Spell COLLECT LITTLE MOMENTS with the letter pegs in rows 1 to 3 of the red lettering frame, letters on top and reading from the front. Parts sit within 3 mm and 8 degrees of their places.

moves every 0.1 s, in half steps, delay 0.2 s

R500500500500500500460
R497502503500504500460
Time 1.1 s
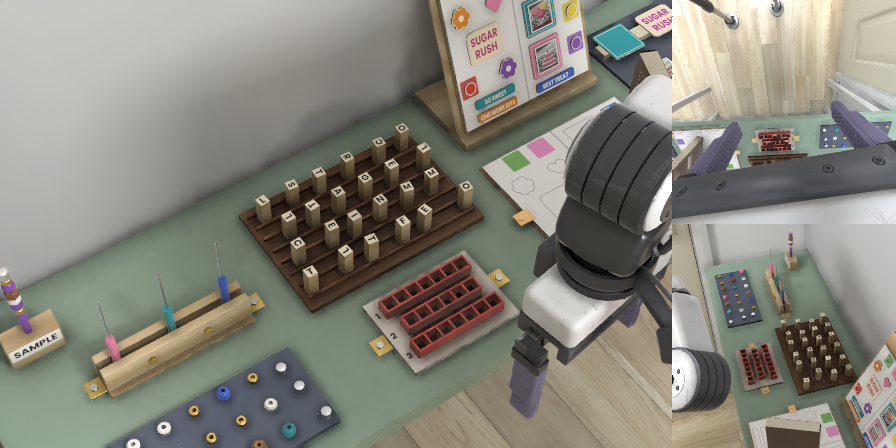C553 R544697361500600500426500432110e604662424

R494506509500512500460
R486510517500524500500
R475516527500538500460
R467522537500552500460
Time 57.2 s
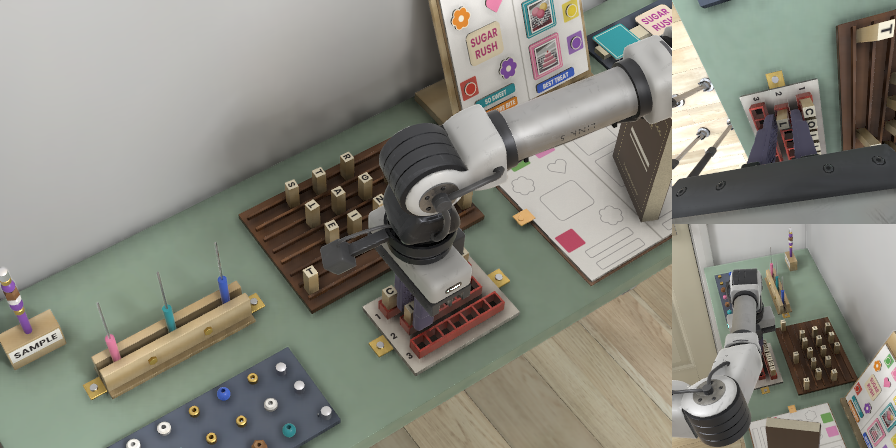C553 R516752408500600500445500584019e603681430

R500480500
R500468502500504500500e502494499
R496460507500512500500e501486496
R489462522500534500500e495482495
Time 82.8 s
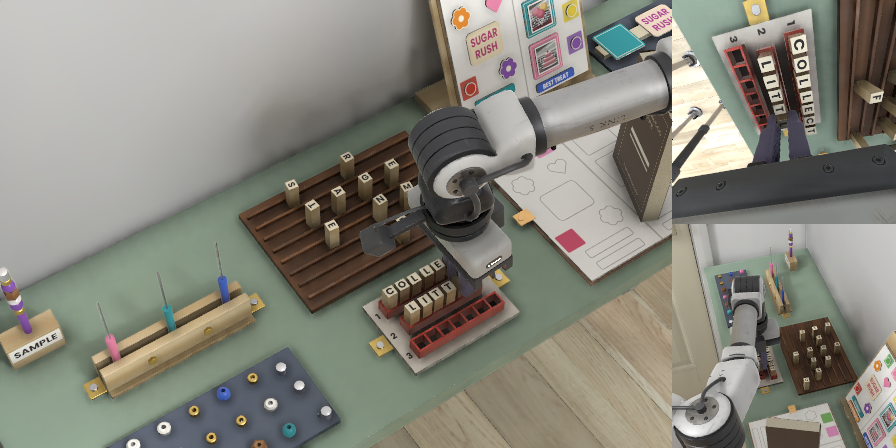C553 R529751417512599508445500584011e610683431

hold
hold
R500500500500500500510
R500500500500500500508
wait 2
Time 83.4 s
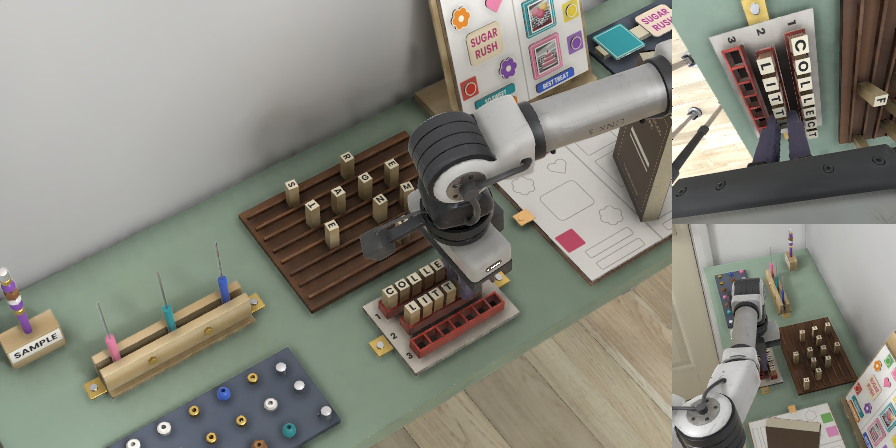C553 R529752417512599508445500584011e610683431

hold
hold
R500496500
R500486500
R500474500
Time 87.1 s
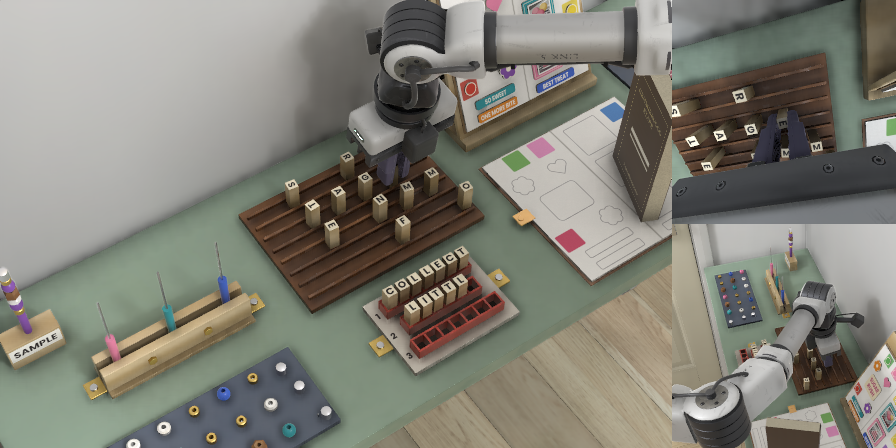C553 R511752456493599512584499555011e604684431

R502472499
R503460495500496500500e509488498
R510452484500482500500
R518454467500460500500
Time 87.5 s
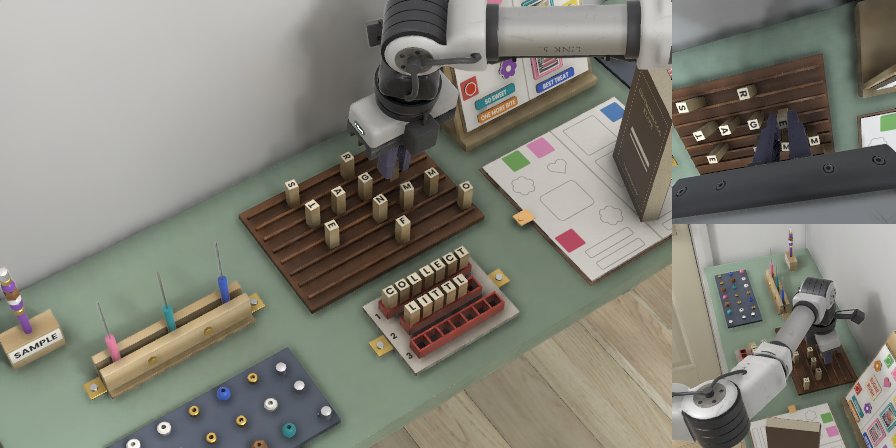C553 R512747455493599512583500556011e605682430

R530462450500438500500
R538476433500418500500
R545490422498406500500
R549498415499398498500
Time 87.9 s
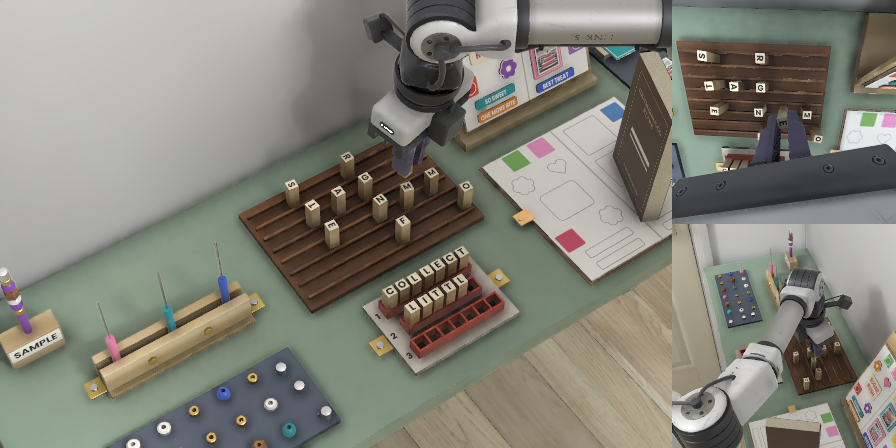C553 R517739446488599508554499584011e614679430

R549502415499396498500
R544504416498398500500
R540508425498410500500
R533512438498426500500
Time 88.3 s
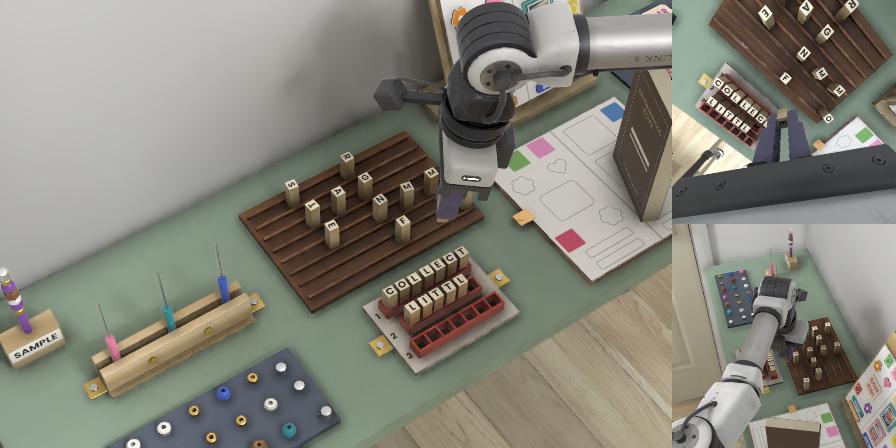C553 R527739428487599498484500599011e625683429

R523512456498448500500
R514512476500470500500
R506508491500488500500
R500504498
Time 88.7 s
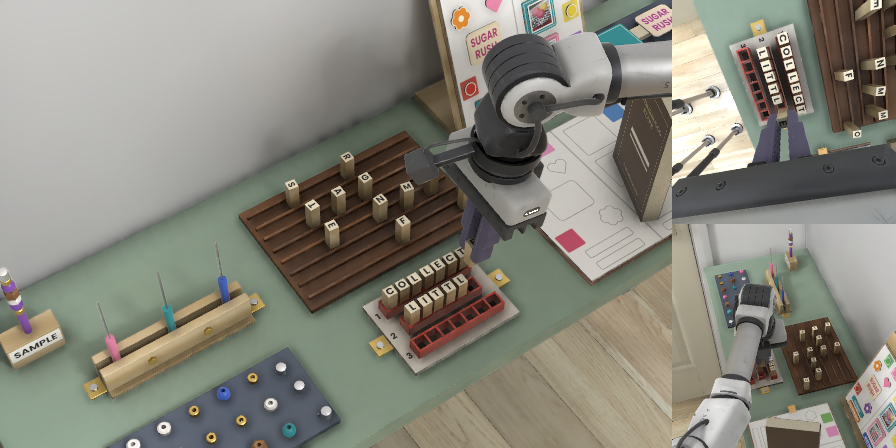C553 R532741419488599493447500585011e629687429

hold
hold
R500500500
R500504500
R498512500500498500500
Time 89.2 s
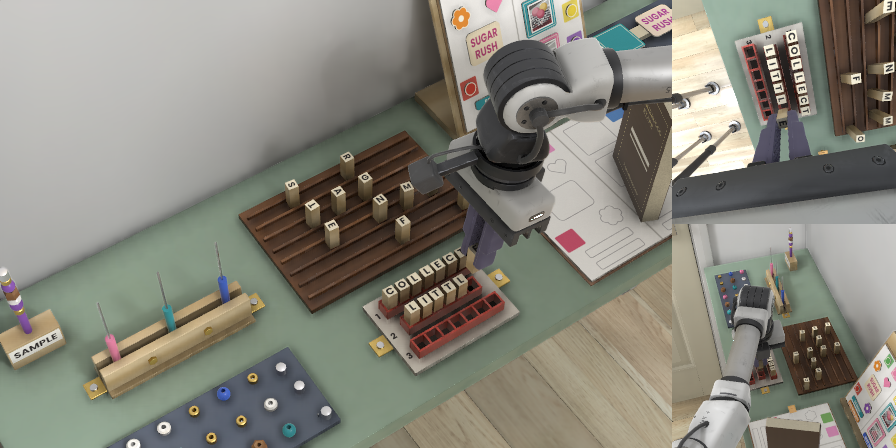C553 R532741418489599492446500584011e629687429

R498522500
R498528500
R500530498
R500528500
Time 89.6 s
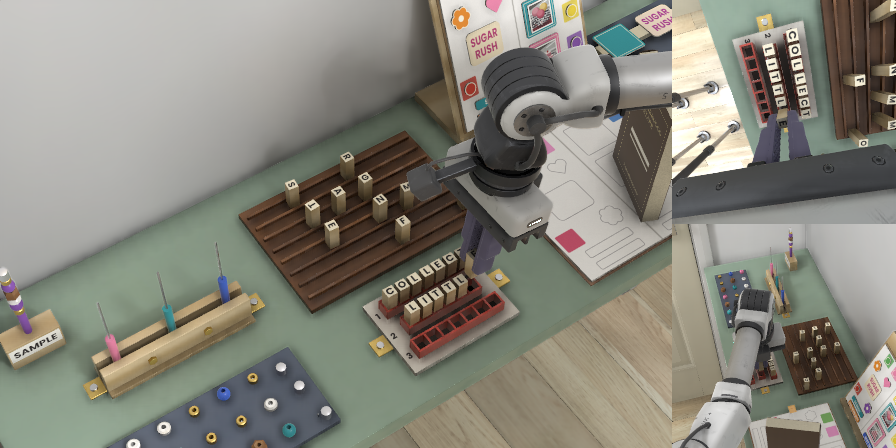C553 R532745418489599492445500583011e629689429

R500522500
R500518500
R500514500
R500512500
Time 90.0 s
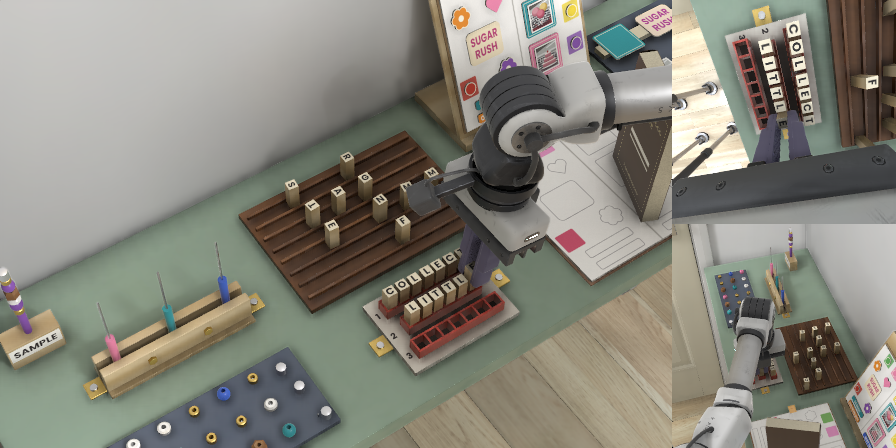C553 R532750418489599492445500583011e629691430

R500510500
hold
hold
hold
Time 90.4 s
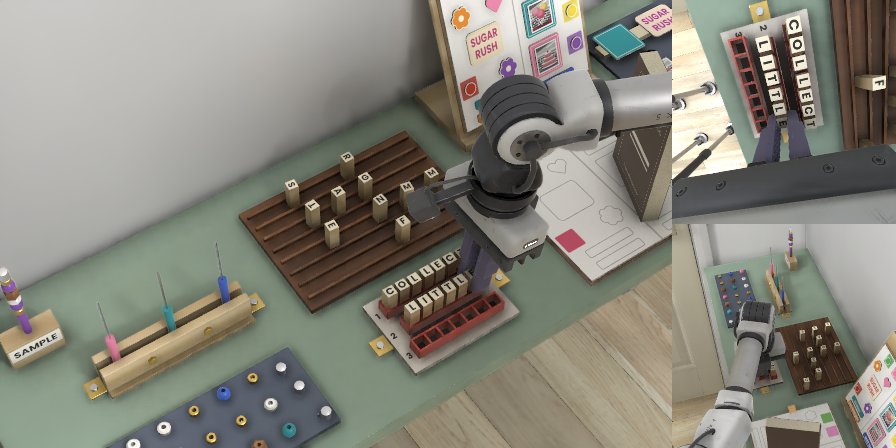C553 R532752418489599492445500583011e629692430

R500500500500500500510
R500500500500500500508
hold
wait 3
R500496500
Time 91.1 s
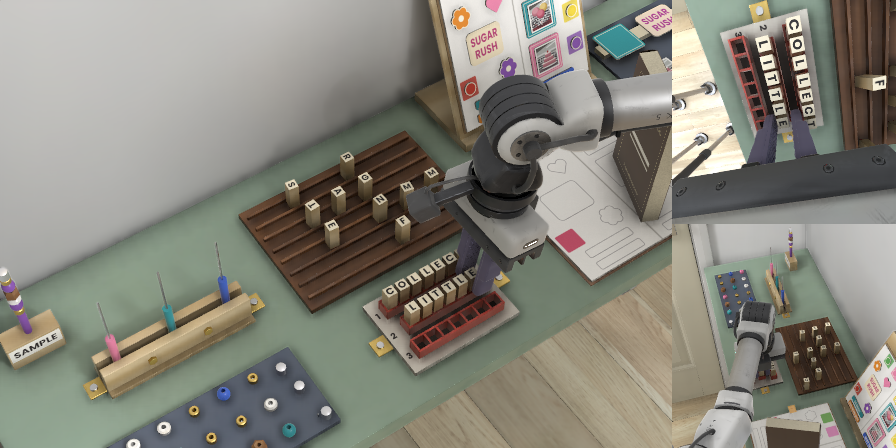C553 R532752418489599492445500583019e629692430

R500486500
R500474500
R500464500
R497460512
R493462531503500497500
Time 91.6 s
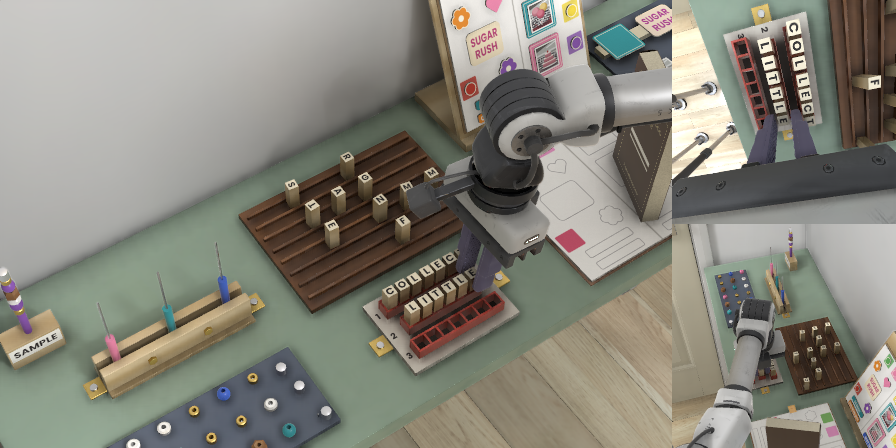C553 R532748418489599492445500583019e629690429

R484472562504500493500
R475488591506500491500
R472502611507500489500
R471510616507498489500
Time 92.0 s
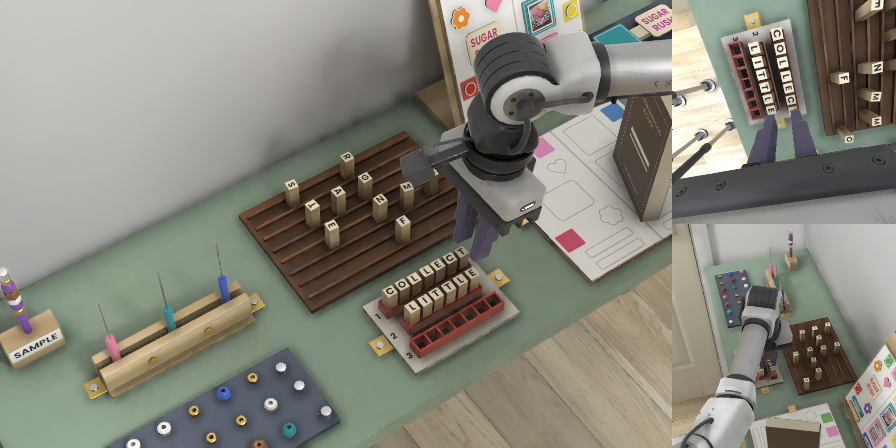C553 R530741427492599494445500583019e624686430

R474512603507498489500
R481514580508500494500
R489510549505500495500
R495504521
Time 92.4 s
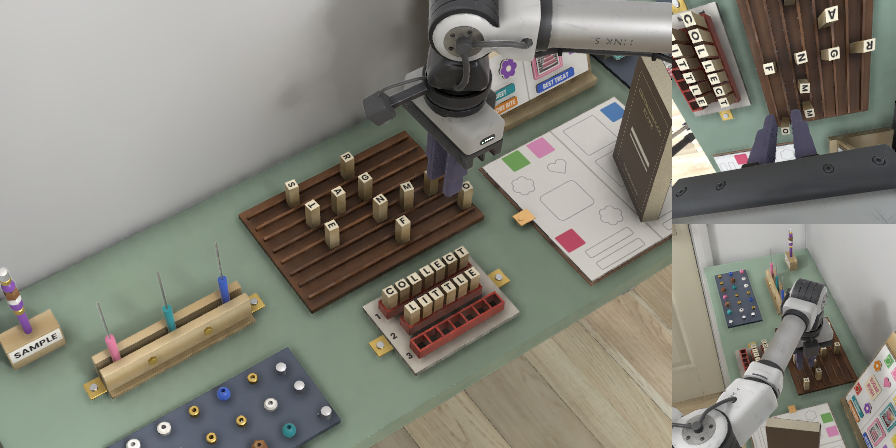C553 R524743449499600498444501583019e612686431

hold
hold
R500510500
R500520502
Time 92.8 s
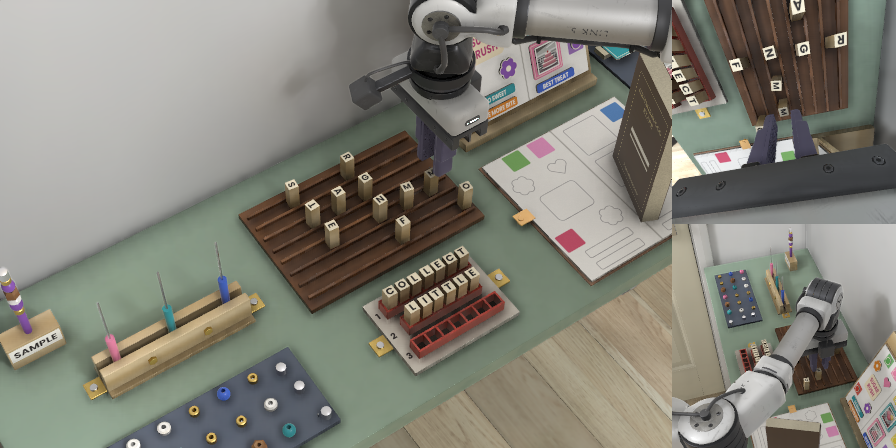C553 R523744453501600500444501583019e610686431

R500530500
R500532500
R500526500
R500518500502500500488
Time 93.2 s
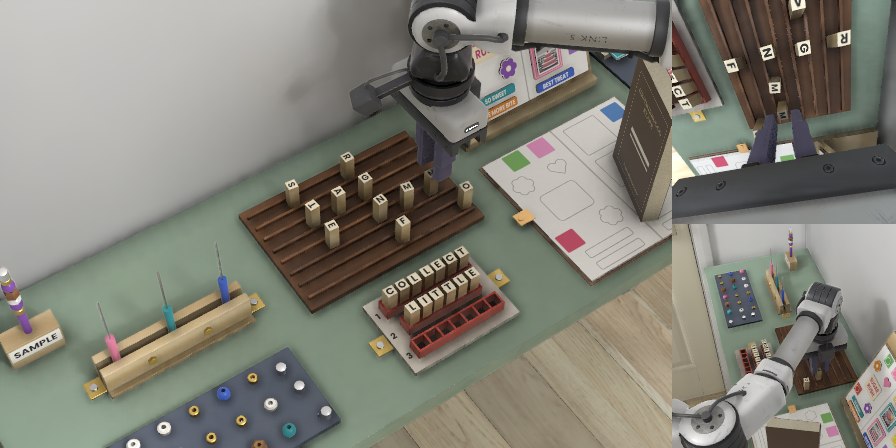C553 R523749453501600500444501583019e611689432

R500510500
hold
hold
hold
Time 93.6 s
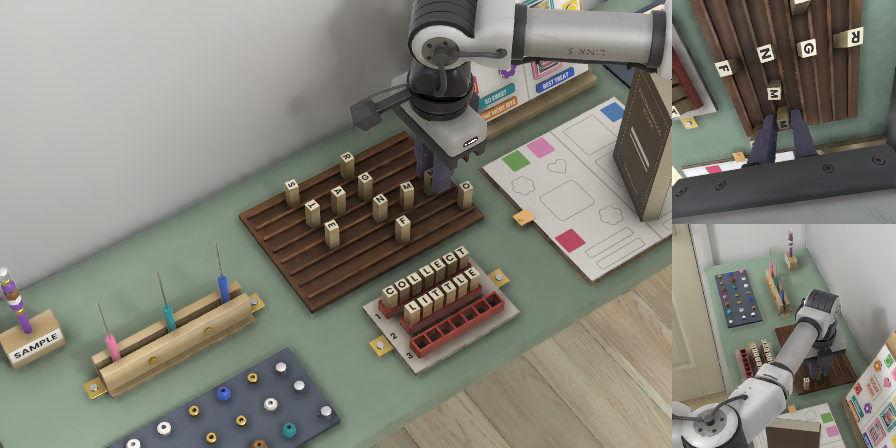C553 R523752453501600501444500583019e611690432

hold
R500498500
R500490500
R500480498
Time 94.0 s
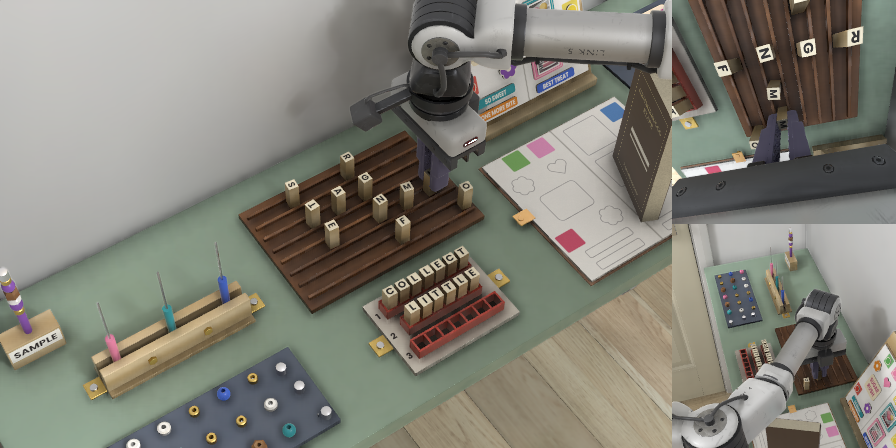C553 R523752453501600501444500583011e611690432

R499466485
R497454467
R494450439e503480497
R493456416e501480496
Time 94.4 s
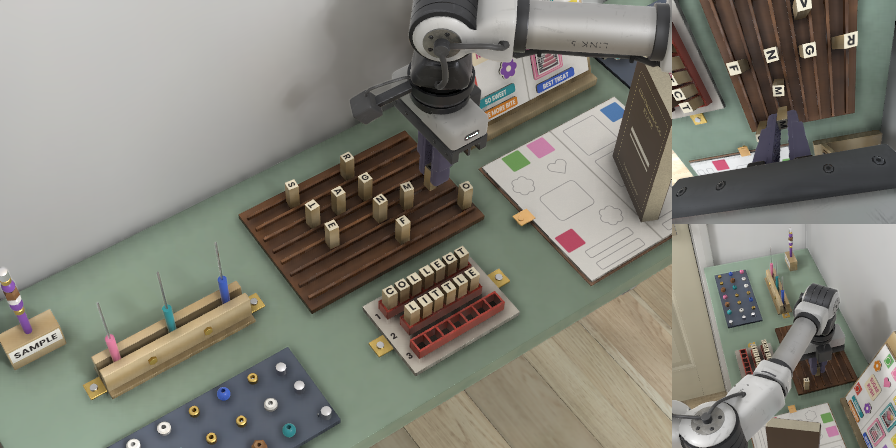C553 R523745450501600501444500583011e611686431

R491470397498502500500
R490484385
R488496376
R489504378
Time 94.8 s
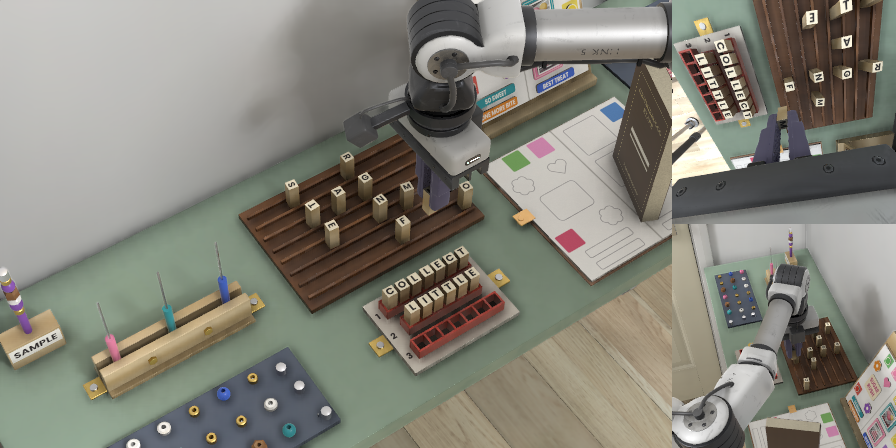C553 R521739430501600500445500584011e611682431

R491508389
R492512404
R492512428
R495510452
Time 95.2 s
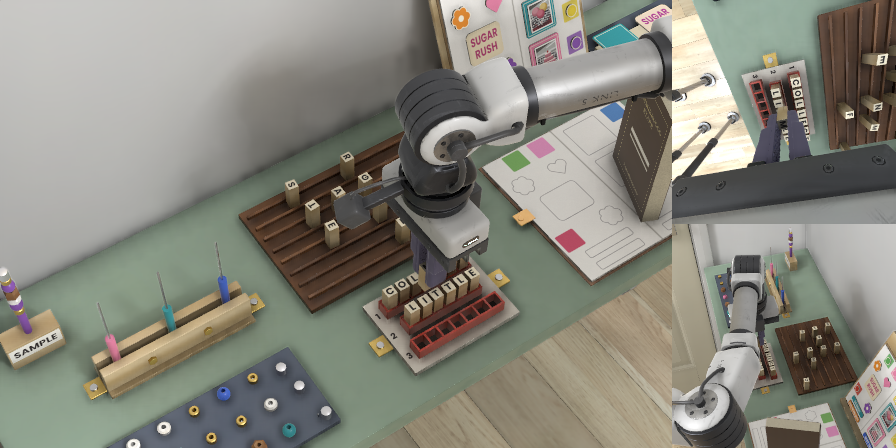C553 R519740407501600500445500584011e606680430

R497506477
hold
R500500500
hold
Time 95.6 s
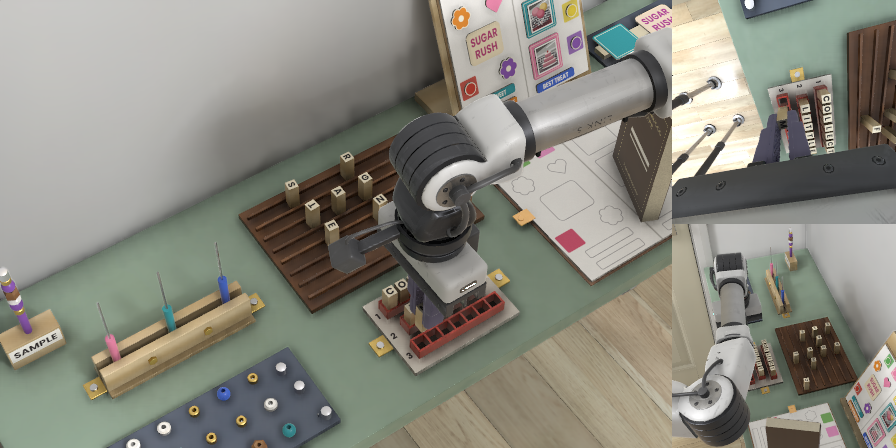C553 R518741401501600500445500584011e604680430

R500502500
R500508500
R500516500
R500526500
R500530498
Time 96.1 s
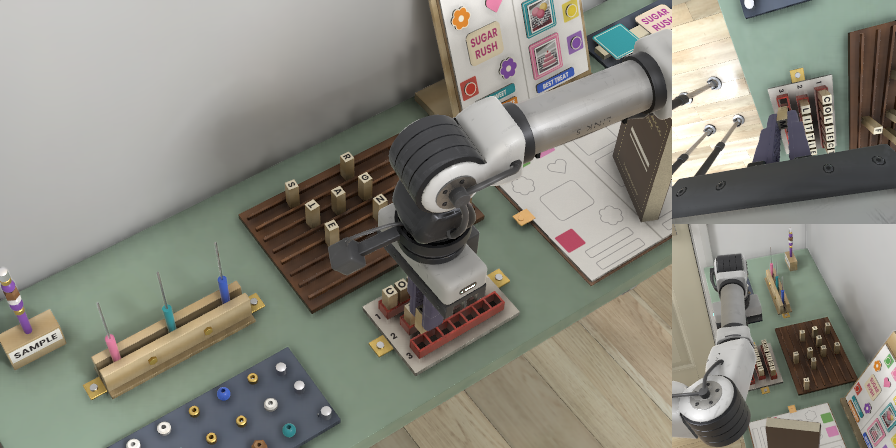C553 R518743401501600500445500584011e604681430

R500528500
R500524500
R500520500
R498516500
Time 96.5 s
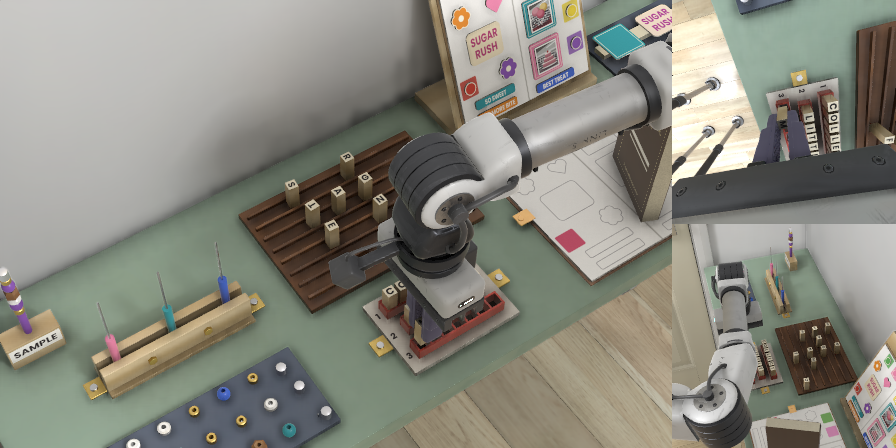C553 R518749401501600500445501583011e603684431

R500514500
R500512500
R500508500
hold
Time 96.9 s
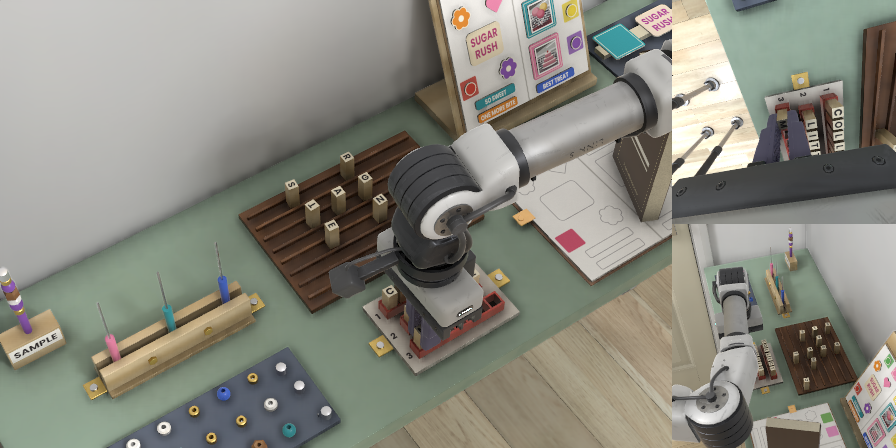C553 R518752400501600500445500583011e603685431

hold
R500502500500500500510
R500502500500500500508
hold
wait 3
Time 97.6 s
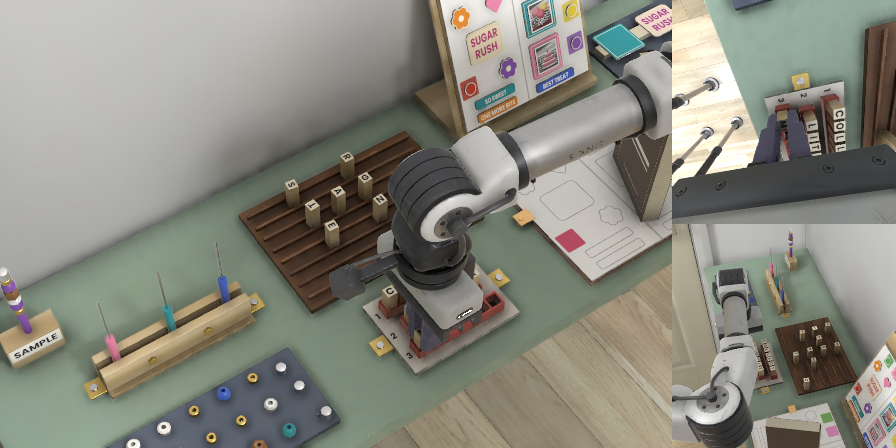C553 R518752400501600500445500583018e603685431

R500494500
R500484500
R501474502500502500500
R503464507500506500500
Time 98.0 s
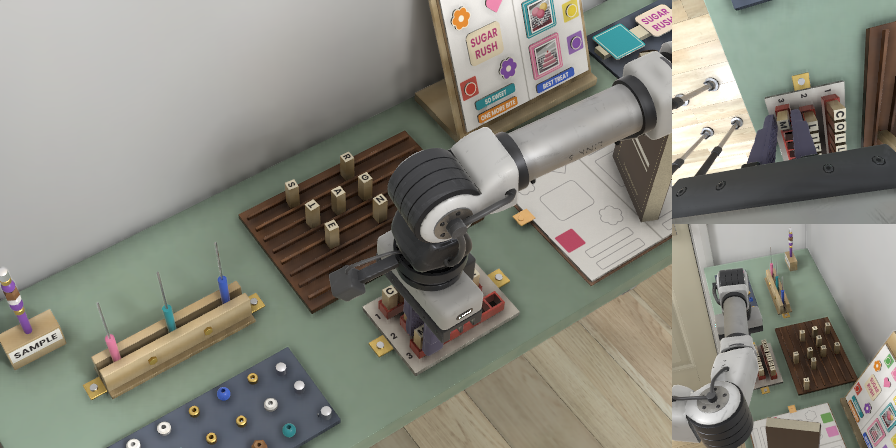C553 R518752400501600500445500583019e603685431

R506460520500520500500
R511462540500542500500
R520472564500566500500
R526486584500586500500
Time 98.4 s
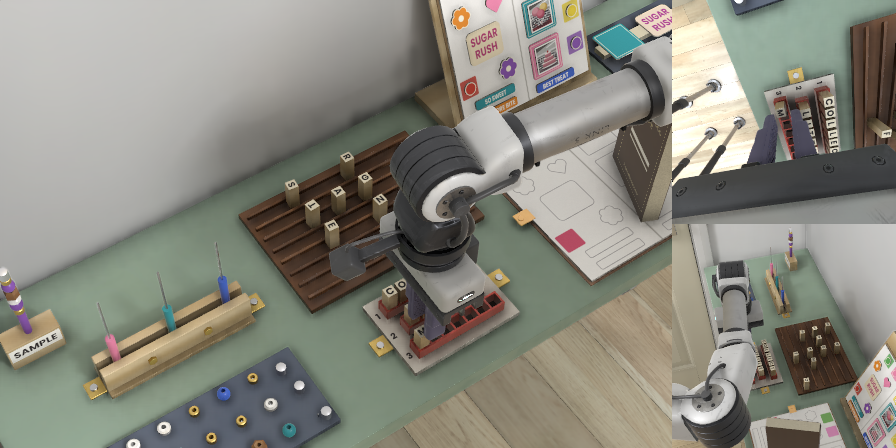C553 R519744403501600500454500589019e606680430

R528496599500600500500
R531500606500610500500
R533500606500612500500
R531502604502606500500
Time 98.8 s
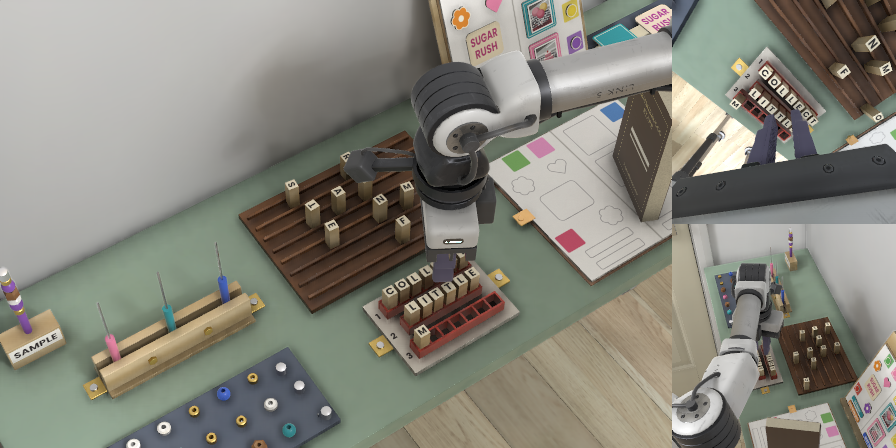C553 R524741421500600500516500599019e615677429

R528506593502594500500
R523510577500580500500
R516512553500556500500e506508501
R508512528500530500500
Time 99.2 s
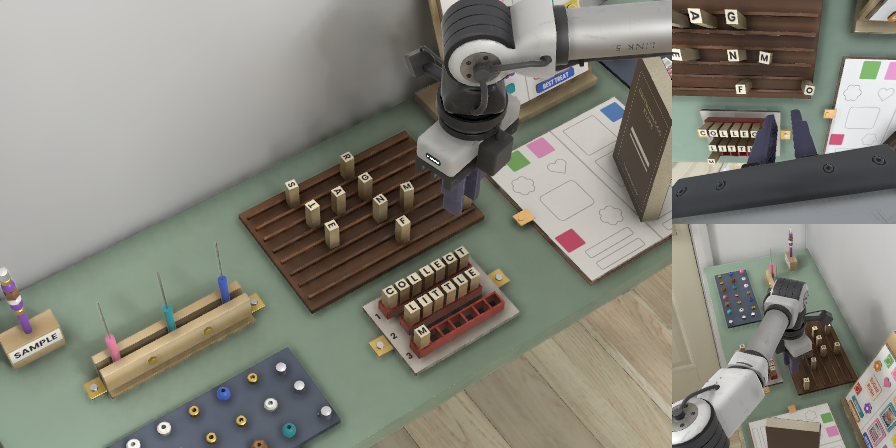C553 R531742442500600500578500563019e620675428

R502508511502512499500
hold
R500500500500500500500
hold
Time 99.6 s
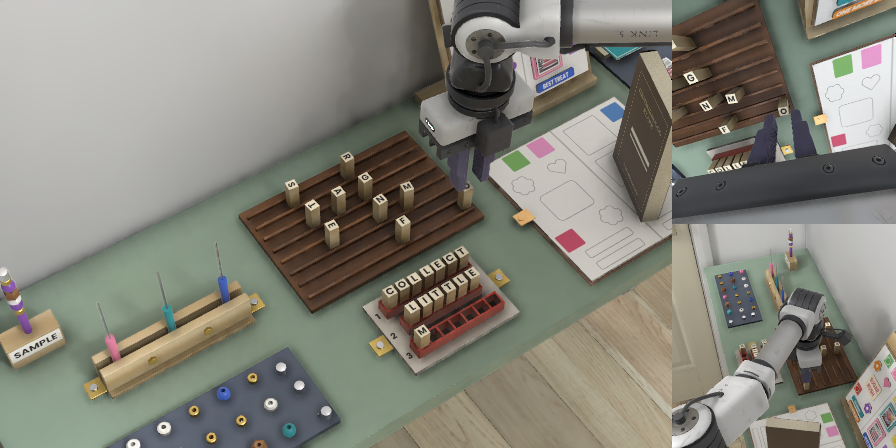C553 R532744447501600500589499546019e620676428

hold
R500510500
R500520500
R500528500
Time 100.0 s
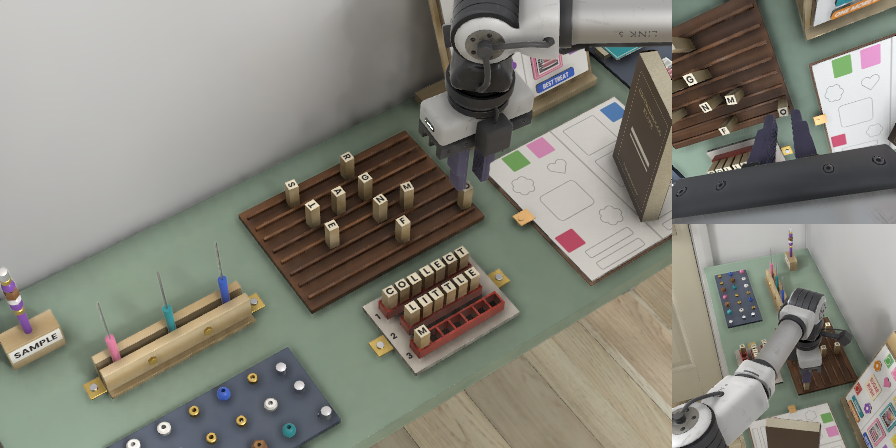C553 R532744447500600500589500546019e620677428

R500530498
R500528498
R500520500500500500488
R500510500
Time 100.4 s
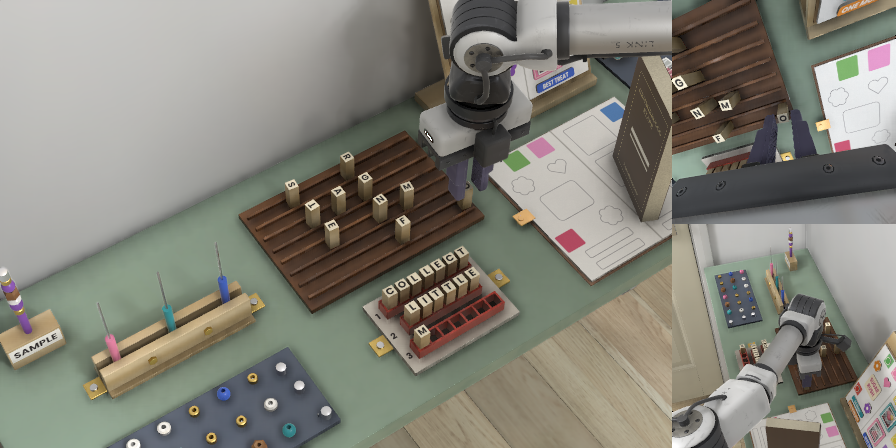C553 R532750447500600500589500546019e620679429

hold
hold
hold
hold
